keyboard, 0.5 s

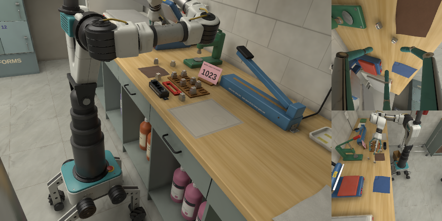R -14 387 1344, 10 86 51, -99 11 0, 96, tips 0 -55 200, 47 27 200, -47 27 200. Base. Camera 1424, 5 55 83, 100 -8 0

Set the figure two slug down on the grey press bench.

> f23 w8 k6 e18 j13
